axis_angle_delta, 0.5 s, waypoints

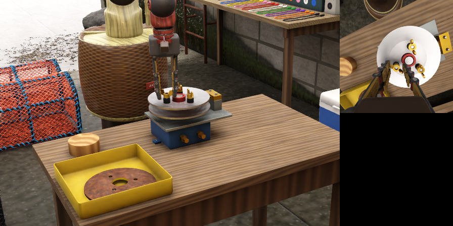R 634 -276 171, 0 0 -100, 59 81 1, 36. Base. Camera 1846 -1271 727, -71 59 -37, 65 76 -4

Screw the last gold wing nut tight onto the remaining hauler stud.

position: -0.1 0.0 0.0; rotation: 0.00 -0.03 -1.00 6.1; gripper: 0.0
base: 0.0 0.0 0.0
